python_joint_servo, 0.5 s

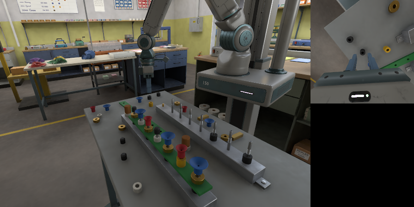R joints 22 33 -16 123 19 26 -17, 397 -242 54, 0 0 -100, 59 81 0, 33. Torso joints 530. Base. Camera 887 412 326, -58 -72 -40, -77 64 -4
arm.servo_j([0.389, 0.574, -0.275, 2.153, 0.337, 0.451, -0.301])
arm.gripper.move(0.033)
torso.move(0.530)
base.move(0.000, 0.000, 0.000)

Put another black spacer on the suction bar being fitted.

arm.servo_j([0.424, 0.648, -0.228, 2.147, 0.369, 0.379, -0.326])
